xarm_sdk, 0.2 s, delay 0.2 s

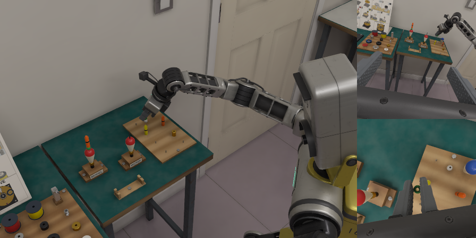R 635 -170 120, 51 0 -86, 1 -100 0, 13. L 160 374 322, 82 -53 -23, -54 -84 1, 110. Base. Camera 205 754 998, 23 -71 -66, -95 -32 1
right.set_servo_cartesian([634.8, -170.2, 120.0, 179.8, -30.8, 0.5])
right.set_gripper_position(99)
left.set_servo_cartesian([159.6, 373.6, 322.4, 178.3, -76.9, -31.0])
left.set_gripper_position(850)
base.move(0.0, 0.0, 0.0)

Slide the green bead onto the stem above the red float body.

right.set_servo_cartesian([627.4, -85.6, 159.0, 179.9, -30.7, 3.3])
right.set_gripper_position(70)
left.set_servo_cartesian([159.5, 373.6, 322.4, 178.3, -76.9, -31.0])
